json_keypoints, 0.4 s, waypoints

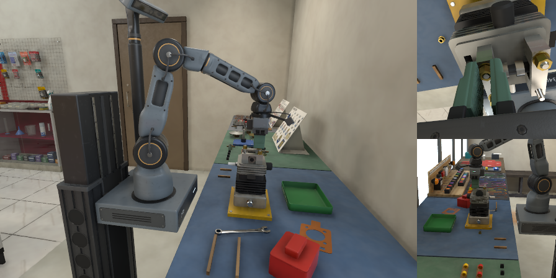R 429 120 230, 0 -1 -100, -3 -100 1, 12. Base. Camera 382 -715 456, -16 96 -25, 99 17 1
{"arm": {"points": [429.5, 121.1, 349.6, 429.9, 136.2, 229.4, 428.9, 104.1, 229.7]}, "base": [0.0, 0.0, 0.000]}

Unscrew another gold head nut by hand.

{"arm": {"points": [431.9, 122.1, 349.6, 424.3, 127.1, 229.5, 440.2, 114.9, 229.7]}, "base": [0.1, 0.0, 0.000]}
